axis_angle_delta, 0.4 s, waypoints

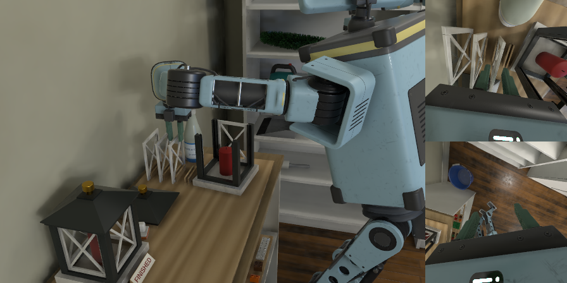R 301 -503 339, 0 0 -100, -50 -87 0, 77. L 561 279 165, 0 0 -100, -90 -43 0, 26. Base. Camera -410 1116 783, 62 -65 -45, -74 -67 -5

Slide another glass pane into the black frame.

right position: 0.0 0.0 0.0; rotation: -0.46 -0.88 -0.10 0.7
left position: 0.0 0.0 -2.0; rotation: -0.51 -0.72 0.47 0.1
base: 0.0 0.0 0.0
